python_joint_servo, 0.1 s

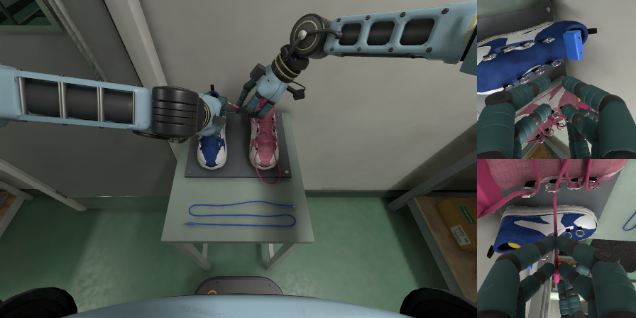R joints 119 27 -125 87 -38 46 34, 549 -19 1004, 7 54 -84, -100 0 -9, 0, tips 19 -6 130, 19 6 130, -19 9 131, -19 -9 131. L joints 109 39 -109 126 -131 67 81, 522 61 1005, 70 -16 -70, 65 -26 71, 12, tips 19 14 131, 19 -14 131, -19 -14 131, -19 14 131. Torso joints 681. Base. Head 0 55. Camera 142 1 1370, 56 0 -83, 0 -100 0
right.servo_j([2.069, 0.470, -2.184, 1.527, -0.666, 0.801, 0.589])
right.gripper.move(0.000)
right.move_thumb(0.019, -0.006, 0.130)
right.move_index(0.019, 0.006, 0.130)
right.move_middle(-0.019, 0.009, 0.131)
right.move_ring(-0.019, -0.009, 0.131)
left.servo_j([1.895, 0.672, -1.905, 2.194, -2.280, 1.165, 1.419])
left.gripper.move(0.012)
left.move_thumb(0.019, 0.014, 0.131)
left.move_index(0.019, -0.014, 0.131)
left.move_middle(-0.019, -0.014, 0.131)
left.move_ring(-0.019, 0.014, 0.131)
torso.move(0.681)
base.move(0.000, 0.000, 0.000)
head.move(0.001, 0.959)

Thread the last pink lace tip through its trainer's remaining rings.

right.servo_j([2.131, 0.421, -2.154, 1.517, -0.643, 0.811, 0.679])
right.move_thumb(0.019, -0.001, 0.128)
right.move_index(0.019, -0.003, 0.127)
right.move_middle(-0.019, -0.002, 0.126)
right.move_ring(-0.019, 0.002, 0.126)
left.servo_j([1.846, 0.824, -1.901, 2.199, -2.261, 0.966, 1.342])
left.move_middle(-0.019, -0.014, 0.132)
left.move_ring(-0.019, 0.014, 0.132)
